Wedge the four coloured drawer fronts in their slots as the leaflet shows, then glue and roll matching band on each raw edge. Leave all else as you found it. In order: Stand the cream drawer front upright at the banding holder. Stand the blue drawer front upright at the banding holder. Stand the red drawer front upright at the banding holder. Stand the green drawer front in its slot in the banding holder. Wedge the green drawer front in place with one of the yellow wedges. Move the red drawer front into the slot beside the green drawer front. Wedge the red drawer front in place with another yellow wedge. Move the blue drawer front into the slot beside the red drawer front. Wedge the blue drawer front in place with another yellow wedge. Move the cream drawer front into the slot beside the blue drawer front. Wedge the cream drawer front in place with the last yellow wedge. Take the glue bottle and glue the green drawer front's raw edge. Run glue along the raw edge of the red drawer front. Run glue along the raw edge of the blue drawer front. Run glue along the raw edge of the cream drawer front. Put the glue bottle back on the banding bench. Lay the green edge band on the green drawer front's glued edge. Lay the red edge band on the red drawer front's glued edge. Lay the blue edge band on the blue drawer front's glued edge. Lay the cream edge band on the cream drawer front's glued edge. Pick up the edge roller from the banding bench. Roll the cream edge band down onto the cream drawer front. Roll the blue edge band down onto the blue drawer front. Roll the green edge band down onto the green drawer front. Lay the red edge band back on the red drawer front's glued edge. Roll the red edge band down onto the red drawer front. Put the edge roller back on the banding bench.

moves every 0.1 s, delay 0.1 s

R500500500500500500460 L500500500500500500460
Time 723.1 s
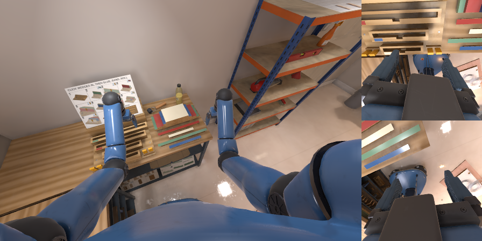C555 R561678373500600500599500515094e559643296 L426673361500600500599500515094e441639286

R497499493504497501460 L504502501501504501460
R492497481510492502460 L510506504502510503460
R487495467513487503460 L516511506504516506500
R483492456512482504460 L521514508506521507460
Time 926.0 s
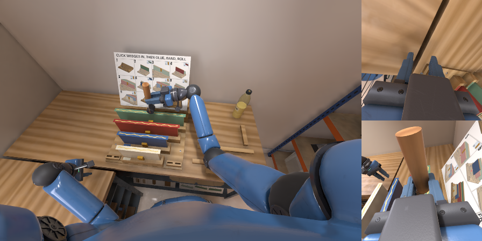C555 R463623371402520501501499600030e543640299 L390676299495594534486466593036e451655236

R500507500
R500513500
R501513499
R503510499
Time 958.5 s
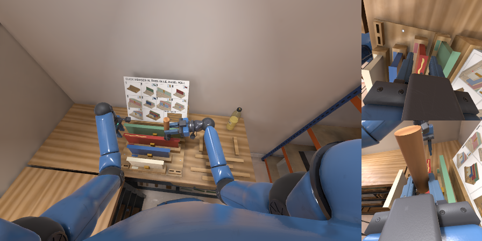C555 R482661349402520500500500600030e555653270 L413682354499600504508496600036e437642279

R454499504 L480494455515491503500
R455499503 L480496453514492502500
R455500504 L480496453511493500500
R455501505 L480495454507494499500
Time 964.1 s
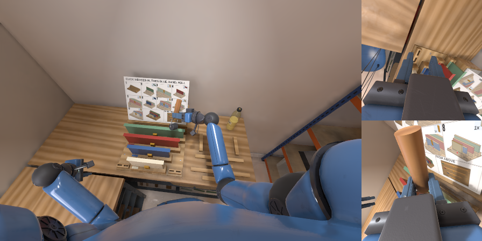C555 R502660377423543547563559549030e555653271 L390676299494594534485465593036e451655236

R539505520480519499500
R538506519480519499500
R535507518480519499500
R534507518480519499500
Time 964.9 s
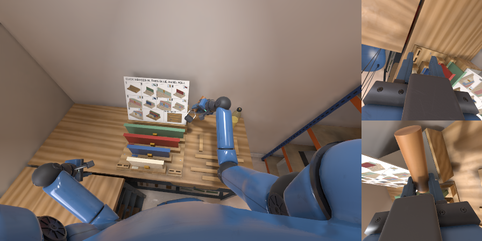C555 R532666393454576546570563467030e558647289 L390676299494594534485465593036e451655235

R522508512480519500500
R521508511480519500500
R519508511480519500500
R517508511480519500500
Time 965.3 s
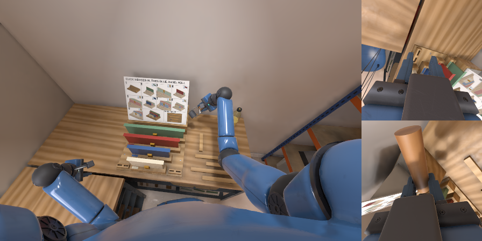C555 R542671398465588532554547430030e559640302 L390676299494594534485465593036e451655235

R516508510481519500500
R516509510481520500500
R516513510480519501500
R515516510482518501500
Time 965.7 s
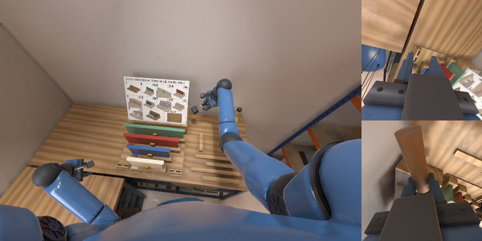C555 R548675402471595516533525409030e560632312 L390676299494594534485465593036e451655235

R510519506489512500500
R504521501495505500500
R501513499
hold
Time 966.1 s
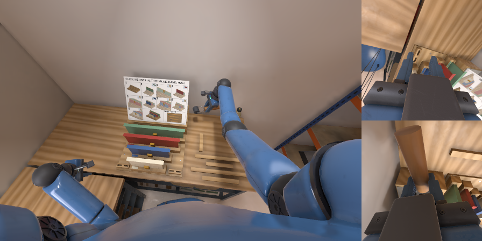C555 R551684404472596505518510402030e562622321 L390676299494594534485466593036e451655235

hold
R500500499500500500500
L500500500
R500503500 L500503500
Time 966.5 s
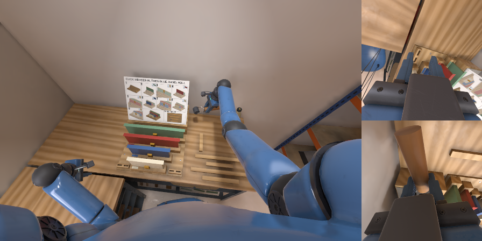C555 R552684404472596505518511402030e562622322 L390676299494594534485465593036e451655236

R500508500e500508500 L500509500e500509500
R499514500e500517500 L500515499e499517501
R499520499e500521500 L500520500e499521501
R500523500e500520501 L499524500e501520499
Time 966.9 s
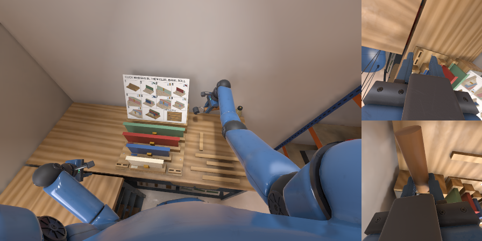C555 R551684404472596505518510402030e562620322 L390676299494594534485466593036e451654235

R500523500e500519501 L500525500e501520499
R500520500e500520500 L500521500e500520500
R500518500e500520500 L500519499e499520500
R500519499e500520500 L500519499e500520500
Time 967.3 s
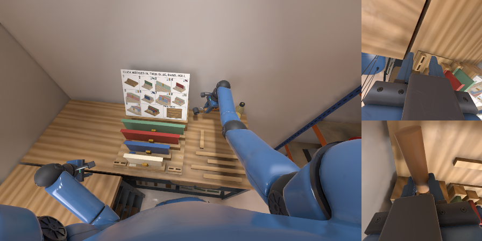C555 R551686404472596505518511402030e562620322 L390678299494594534485466593036e451654235

R500519499e500520500 L500519499e500520500
R500519500e500520500 L500519500e499520500
R500518500e500520500 L500519500e499520501
R500519500e500520500 L500520500e500520500
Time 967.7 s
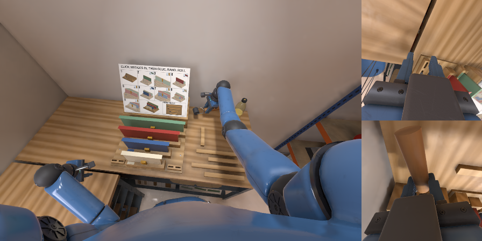C555 R551686404472596505518511402030e562620322 L390678299494594534485466593036e451654235

R500519499e500520500 L500520499e500520500
R500518499e500520500 L500518499e499520500
R501518500e500520500 L500518500e499520500
R500517500e500520500 L500518500e499520501
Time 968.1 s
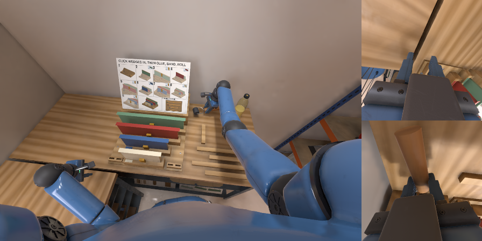C555 R551686404472596505518511402030e562620322 L390677299494594534485465593036e451654235

R500512500e500521500 L500513500e497520502
R500506500e500513500 L500506500e498512502
hold
hold
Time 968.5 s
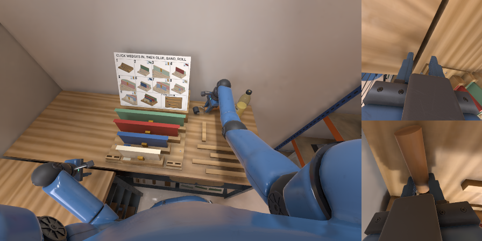C555 R551684404472596505518511402030e562621322 L390675299494594534485465593036e451655235

hold
hold
R499500499
R496504499
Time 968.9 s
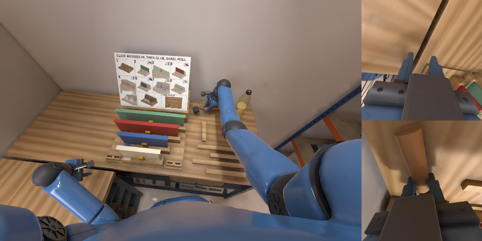C555 R551684404472596505518511402030e562621322 L390676299494594534485465593036e451655236

R494507498
R496505499 L500500499
R499503500500500500516
R500501500
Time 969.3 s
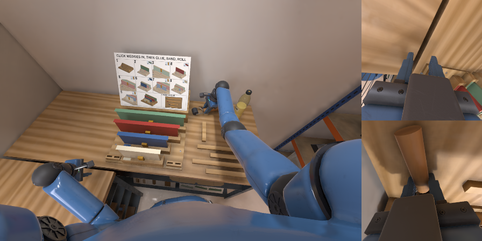C555 R550686404472596505518510402030e562622321 L390676299494594534485466593036e451655235

hold
hold
hold
hold
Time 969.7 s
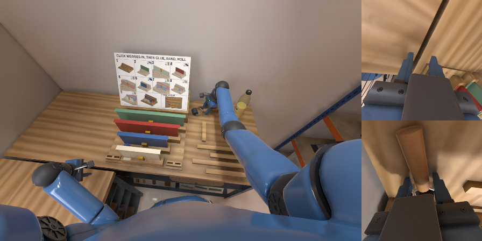C555 R550687404472596505518511402046e561622322 L390676299494594534485465593036e451655236

R500498500
R500488499
R499477498501500499500
R498470491503500499500
R496468483506500499500
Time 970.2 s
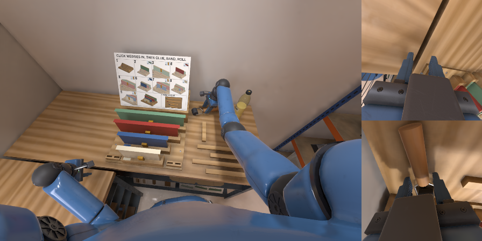C555 R549681404473596506518511402046e561623320 L390676299494594534485466593036e451655235

R494468476509500498500
R493468471510500497500
R493473474509500497500
R495480480507500498500
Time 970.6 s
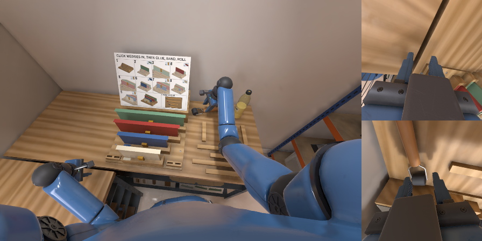C555 R547667394476595518519523404046e559636307 L390676299494594534485466593036e451655236

R497489488
R499497496501500500500
hold
hold
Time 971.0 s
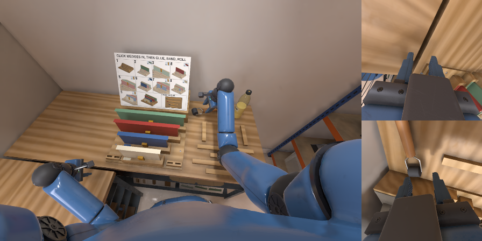C555 R546661388478594525519529406046e558640301 L390676299494594534485465593036e451655236

hold
hold
hold
hold
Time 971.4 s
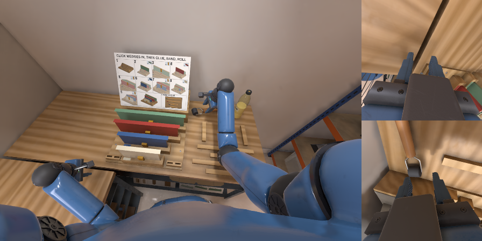C554 R546661388478594525519529406046e558640302 L390676299494594534485465593036e451655236

hold
hold
hold
hold
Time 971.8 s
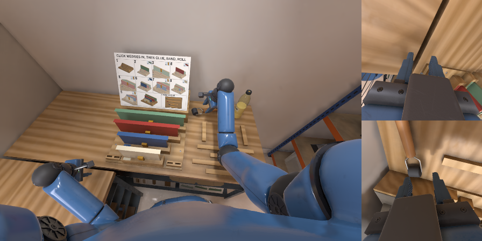C555 R546661388478594525519529406046e558640301 L390676299494594534485466593036e451655235

done
